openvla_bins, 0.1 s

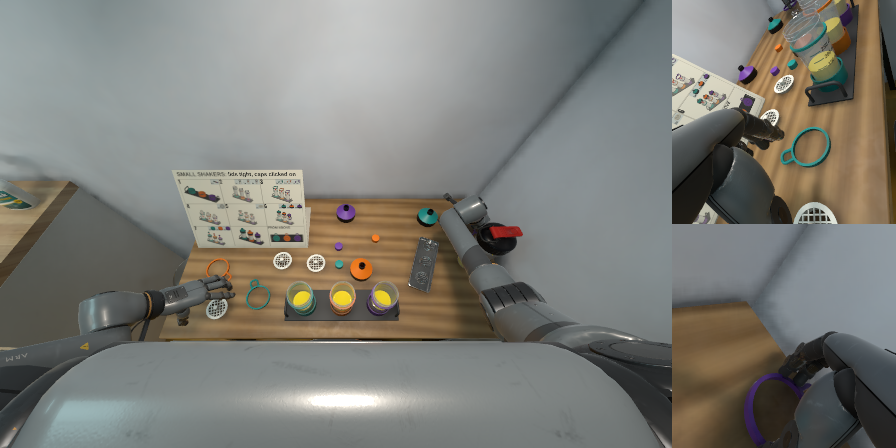R 501 8 874, 1 53 85, 91 -36 21, 72, tips 16 5 123, 28 93 125, 6 95 124, -13 41 58. L -361 233 634, -1 53 85, -77 54 -34, 96, tips 17 20 118, 30 -112 121, 6 -115 120, -19 -114 117. Base. Head 0 58. Camera 1584, 0 -53 -85

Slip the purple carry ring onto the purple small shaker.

128 124 122 128 128 128 154 128 128 128 128 128 128 128 128 128 128 128 128 128 124 122 128 128 128 255 128 128 128 128 128 128 128 128 128 128 128 128 128 128 128 128 128
